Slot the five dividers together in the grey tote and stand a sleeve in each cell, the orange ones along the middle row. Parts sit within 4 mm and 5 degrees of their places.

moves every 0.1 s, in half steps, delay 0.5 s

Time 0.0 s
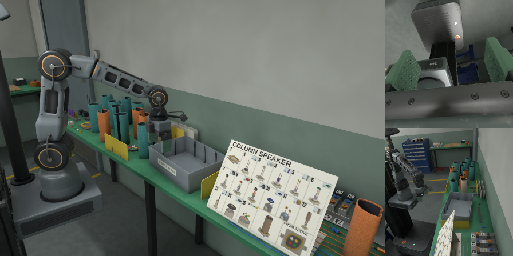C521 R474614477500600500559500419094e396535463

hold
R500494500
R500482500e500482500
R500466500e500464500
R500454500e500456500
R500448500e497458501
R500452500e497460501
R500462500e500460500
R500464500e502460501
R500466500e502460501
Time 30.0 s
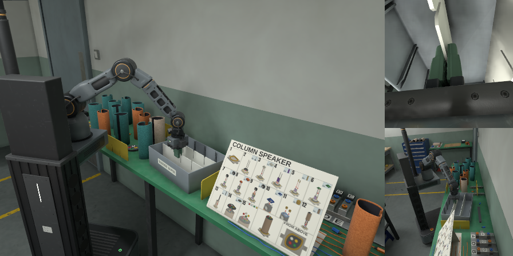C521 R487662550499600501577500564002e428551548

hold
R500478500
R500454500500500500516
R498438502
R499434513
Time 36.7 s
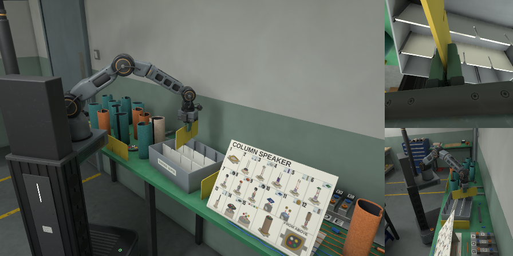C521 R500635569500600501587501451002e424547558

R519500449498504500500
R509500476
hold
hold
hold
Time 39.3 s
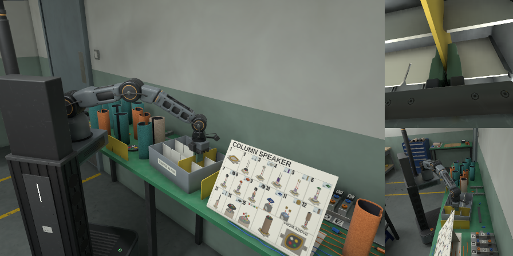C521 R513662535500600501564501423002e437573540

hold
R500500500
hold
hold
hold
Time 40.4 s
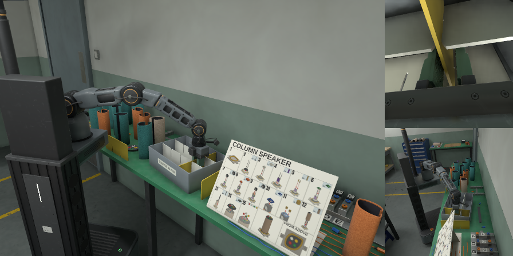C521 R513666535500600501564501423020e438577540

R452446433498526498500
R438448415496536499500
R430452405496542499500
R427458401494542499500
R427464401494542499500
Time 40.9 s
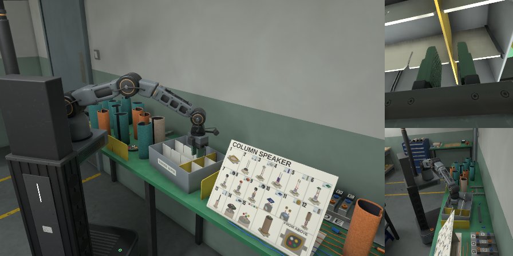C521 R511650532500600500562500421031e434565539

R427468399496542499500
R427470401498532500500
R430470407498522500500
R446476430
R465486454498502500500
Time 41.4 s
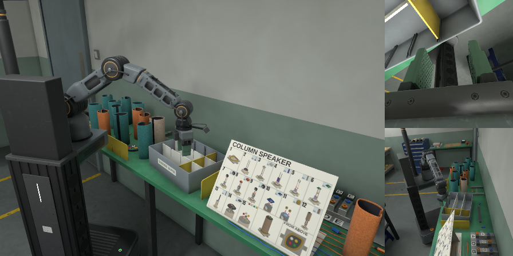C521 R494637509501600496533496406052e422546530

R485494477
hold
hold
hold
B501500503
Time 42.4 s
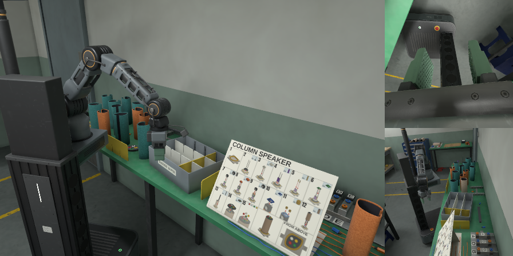C521 R474628482501600493507493400052e408536520

B510501570
B511501572
B511501570
B510501567
R500500500 B509501560
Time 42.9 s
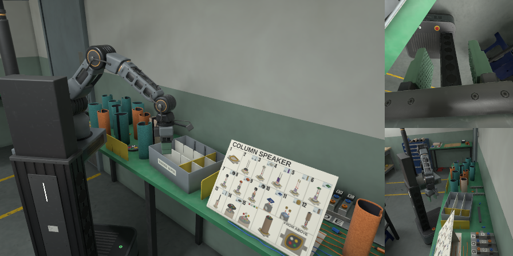C521 R480628499501600493519493402052e410536529

B508500550
B506500537
R501500498 B503500523
B500500510
R501500496 B495500503
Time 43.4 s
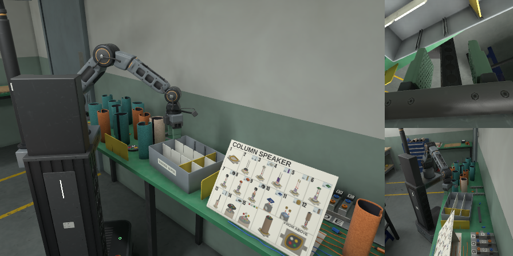C521 R484628538503600494545493411052e409536549

B485500505
B474500510
B464500515
B456499519
B448499523
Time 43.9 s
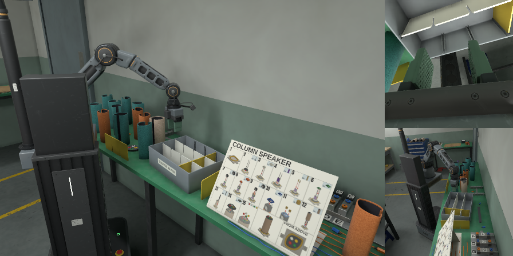C521 R483628556504600494555493417052e407536557

B442499524
R500500500 B438499525
B435498527
B434498527
B434498525
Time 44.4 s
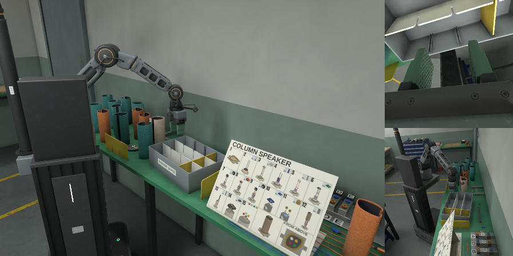C521 R487628547504600494559493419052e411536544

B437499524
B441499523
B447499521
B454499519
R500500500 B463499515
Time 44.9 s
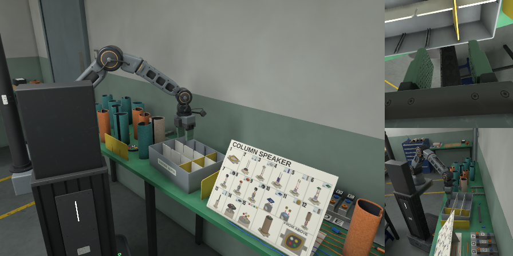C521 R498628528505600495567493426052e423536518

B473499511
B483500505
B493500501
hold
hold
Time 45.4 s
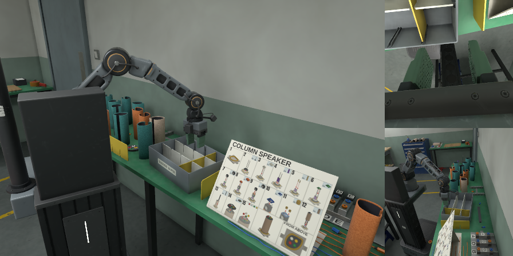C521 R510628510505600495573493432052e436536494

hold
hold
E492499
E469496
E437491
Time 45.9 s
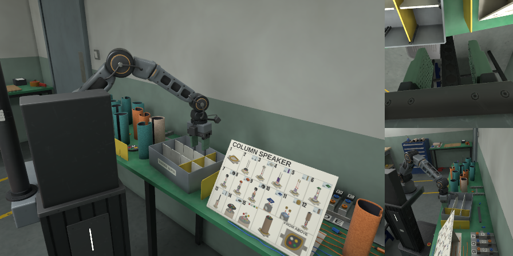C521 R513628506505600495574493433052e439536488

E404487
E381483
E372482
E379483
E402486
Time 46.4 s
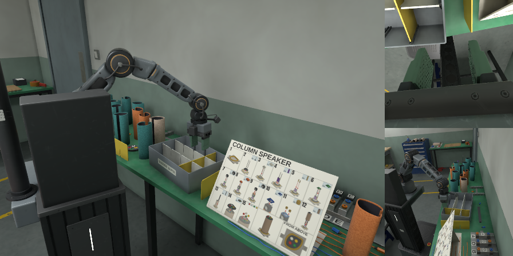C521 R513628506505600495574493433052e439536488

E437491
hold
hold
hold
hold
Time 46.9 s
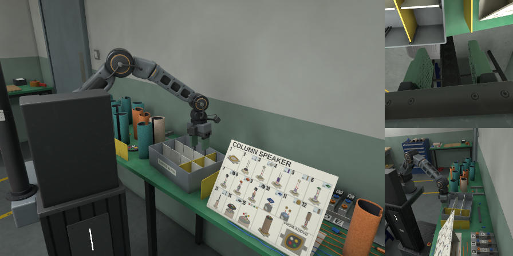C521 R513628506505600495574493433052e439536488

hold
hold
R512510505
R528522510
R551538515500502500500
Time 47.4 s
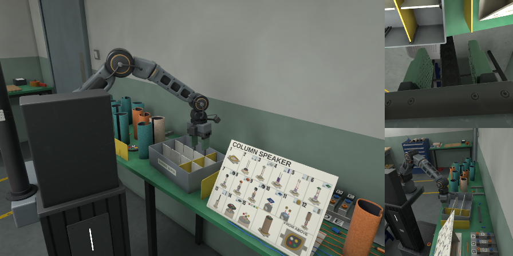C521 R513628506505600495574493433052e439536488

R564546517
R555540516500502500500
R537528511
R516514505
R505504503
hold
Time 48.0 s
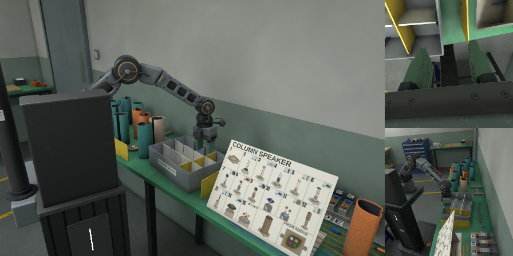C521 R521634508505600495574493433052e445542490

hold
R510520499500500500478
R522546497
R532578496
R537594497
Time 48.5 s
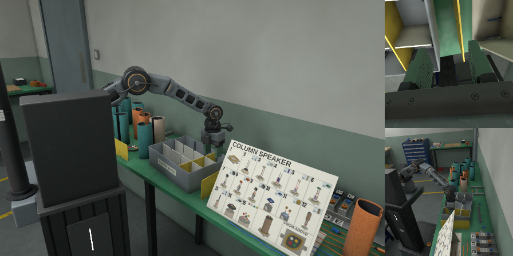C521 R528639510505600495573493432052e452553492

R525584498
R508564499
R500546500
R498538501
R500524500499500498460
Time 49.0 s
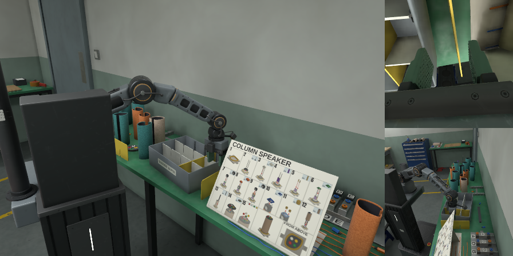C521 R534652510504600495573494432052e457562492

R500508500499500498464
hold
hold
hold
R500500500
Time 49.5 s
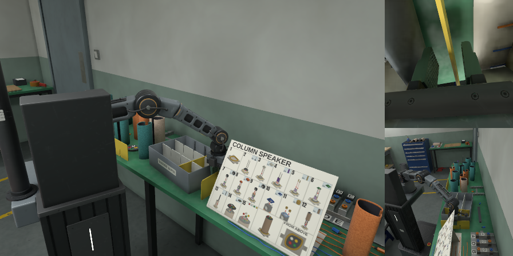C521 R536667510505600495573493432031e461575493

R500498500
R500484500
R500462500
R498426501501502502500
R496400501
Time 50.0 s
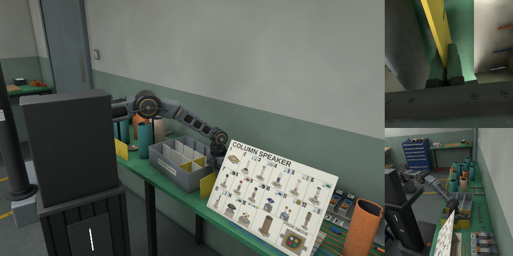C521 R536667510505600495573493432002e461576493

R492396509503504501500
R485408518503506503500
R472426532503508503500
R462444546503508503500
R446466561503506503500
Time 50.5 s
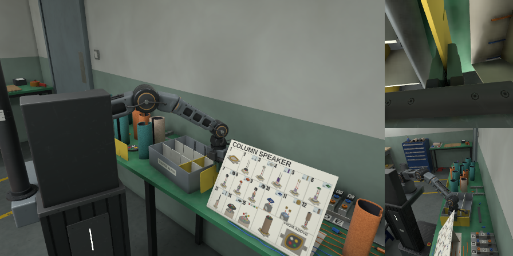C521 R536656510505600495573493431002e460570493

R434484576503508503500
R423498588503508503500
R417504594503508503500
R415506596
R418508591501502502500
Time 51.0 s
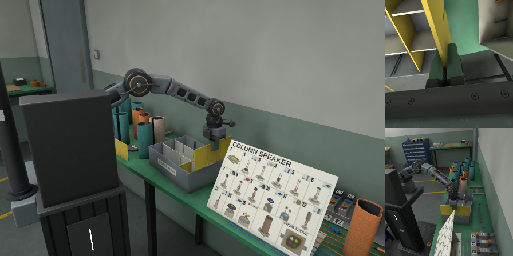C521 R528635518503600498568497427002e453555494

R436508569
R458506545
R481502521
hold
hold
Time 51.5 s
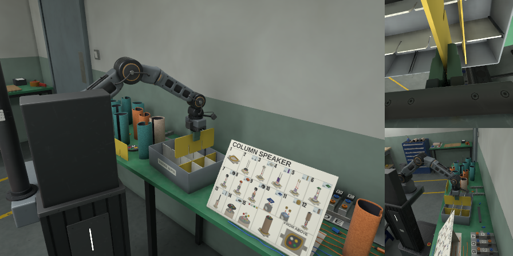C521 R506635543501600500564499423002e442545504

hold
hold
hold
R500506500497500505500
R500512500494500508500
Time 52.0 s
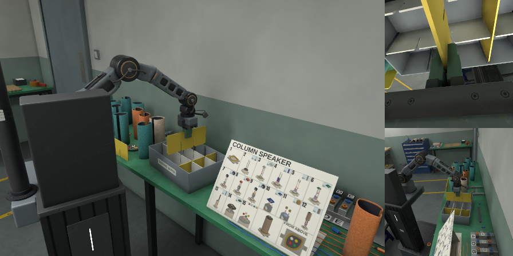C521 R498636551500600500564500423002e438544509

R503516501496500506500
R503514501
R503514503
R506514504
R503514503
R503516501
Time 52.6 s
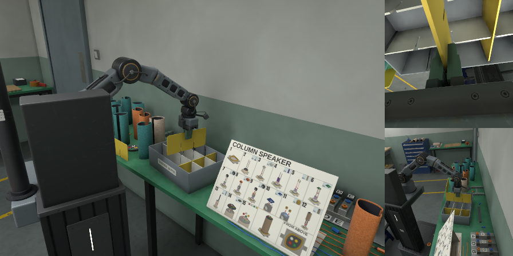C521 R499638551496600497564500423002e439546510

R499522498504500494500
R497532497508500491500
R497546499
R498562501
R500570500
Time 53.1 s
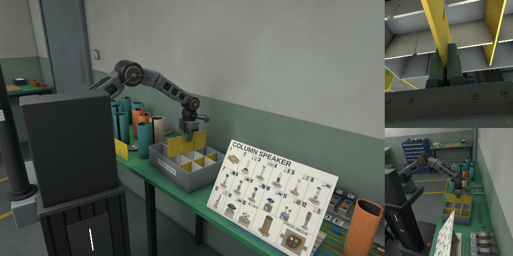C521 R499642552495600497564500423002e441549511

R500566500
R500550500
R500536500
R500522500
R500514500500500500518
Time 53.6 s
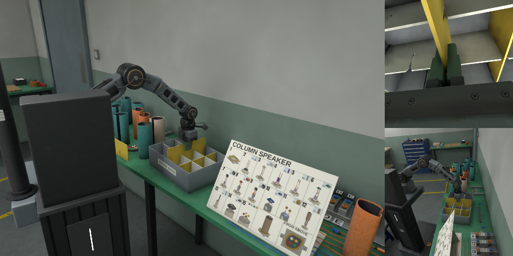C521 R498654551499600500564500423002e442552512

hold
hold
hold
hold
hold
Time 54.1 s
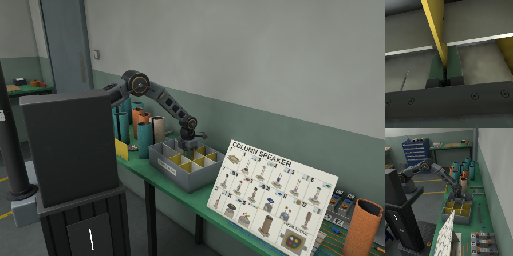C521 R498665551499600500564500423002e446560514

hold
hold
R500480500
R500458500500500500532
R496440499
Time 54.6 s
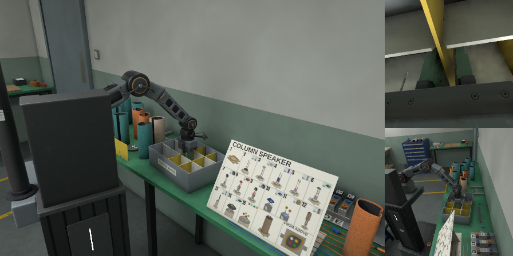C521 R498666551499600500563500423020e446560514

R487432500
R462438500500504500500
R432452499500510500500
R406462501500522500500
R387470502500536500500
R377480504498548501500
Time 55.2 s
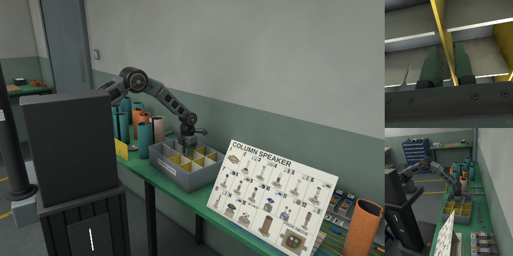C521 R498658551499600500564500423020e444555513

R377486508498554501500
R383490514501554502500
R391492520501552502500
R395494527499552503500
R395496534500552500500
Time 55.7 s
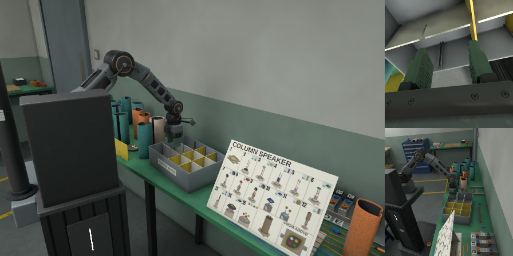C521 R478645551500600500550500413052e430538510

R398496541500552500500
R398494547501552502500
R399494560501556502500
R400496568500556500500
R402496573500552500500
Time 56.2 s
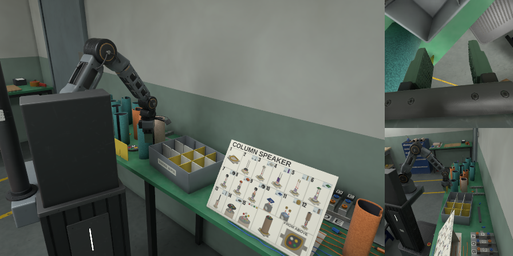C521 R447642555499600499502500400052e414528510

R404494579501546502500
R407494584501530502500
R415496582501516502500
R435496565
R459498543
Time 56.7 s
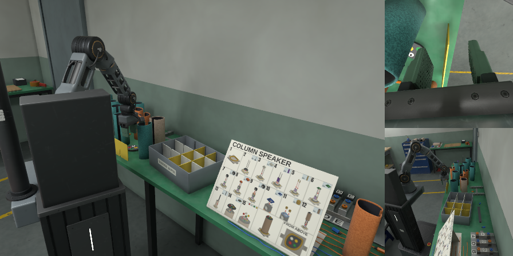C521 R419640569500600499453500412052e401527515

R480500521500500500500
hold
hold
hold
hold
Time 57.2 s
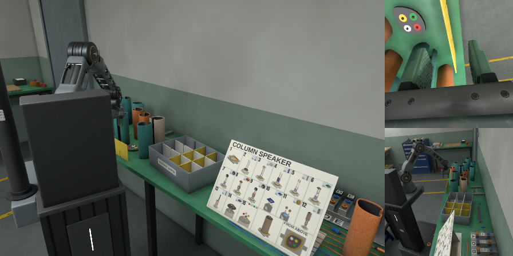C521 R396639589499600499432499426052e391533525

R512508492500500500480
R527518479
R545532463
R556546453
R548560459
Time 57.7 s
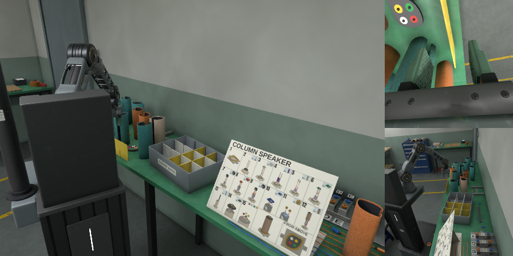C521 R393639592499600499432499426052e390535527

R528568474
R511572488
R503570497
R500556500
R501538502502500499468
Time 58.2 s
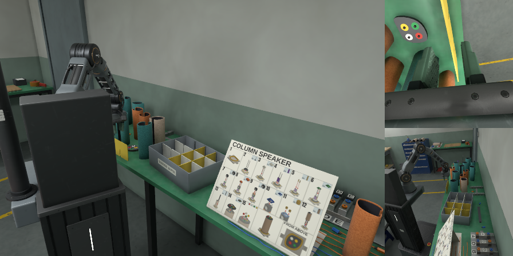C521 R402646584499600499432499426032e394534526

R500520500
R500508500
hold
R500500500
hold
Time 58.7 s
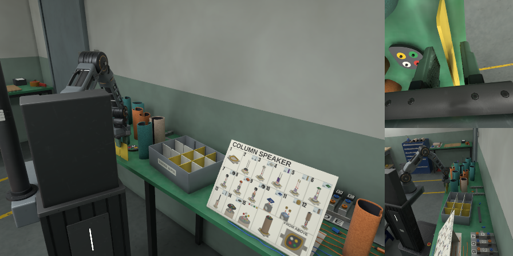C521 R406664581499600499432499426032e398543534

R500500500
hold
hold
R500484500
R500462500
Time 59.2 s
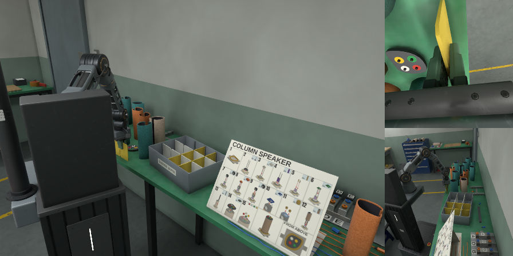C521 R406667581500600500432500426003e398545536

R502432499
R504410499500498500500
R511412494498492501500
R521426487498486501500
R538436481500478500500
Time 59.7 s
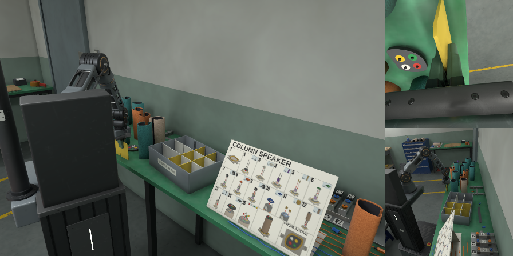C521 R406664581500600500432500426002e398544535

R556442472500468500500
R573454464500458500500
R586462462500452500500
R590474461500450500500
R592484464500450500500
